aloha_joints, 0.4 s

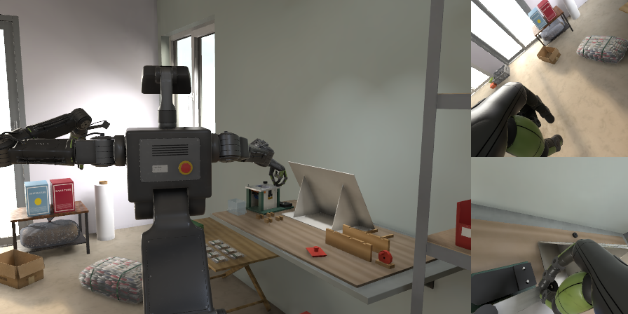R joints 71 45 -55 40 29 -99 98, 530 -608 146, 1 -1 -100, -37 -93 0, 4, tips 13 36 123, 21 44 121, 11 66 126, -10 43 56, -22 42 51. L joints 86 88 -56 144 78 -97 71, 330 328 309, 0 1 -100, -94 -34 -1, 9, tips 15 -29 124, 15 -64 125, 7 -44 74, -10 -40 66, -22 -39 60. Torso joints 422. Base. Camera -1391 127 571, 96 -25 -14, -26 -97 0
[1.500, 1.542, -0.979, 2.512, 1.359, -1.697, 1.235, 0.10, 0.015, -0.029, 0.124, 0.015, -0.064, 0.125, 0.007, -0.044, 0.074, -0.010, -0.040, 0.066, -0.022, -0.039, 0.060, 1.245, 0.792, -0.967, 0.693, 0.501, -1.722, 1.712, 0.04, 0.013, 0.036, 0.123, 0.021, 0.044, 0.121, 0.011, 0.066, 0.126, -0.010, 0.043, 0.056, -0.022, 0.042, 0.051, 0.422, 0.000, 0.000, 0.000]

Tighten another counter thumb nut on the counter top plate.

[1.501, 1.546, -0.978, 2.514, 1.361, -1.695, 1.235, 0.10, 0.015, -0.030, 0.124, 0.015, -0.064, 0.125, 0.007, -0.044, 0.074, -0.010, -0.040, 0.066, -0.022, -0.040, 0.059, 1.244, 0.794, -0.965, 0.697, 0.503, -1.725, 1.712, 0.00, 0.016, 0.059, 0.114, 0.021, 0.041, 0.120, 0.005, 0.040, 0.113, -0.011, 0.043, 0.056, -0.021, 0.041, 0.052, 0.422, 0.000, 0.000, 0.000]
